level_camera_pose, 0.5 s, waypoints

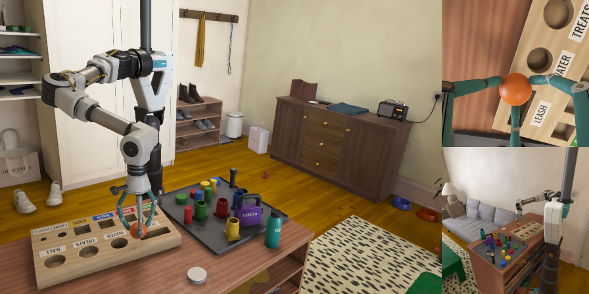R -221 631 881, 0 100 0, -35 0 94, 50, tips 0 -31 199, 27 16 199, -27 16 199. Base. Camera 738, 3 35 94, 100 -8 0
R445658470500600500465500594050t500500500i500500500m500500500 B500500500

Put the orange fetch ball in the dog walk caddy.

R396656448500600500476500597035t500514497i482489495m518489495
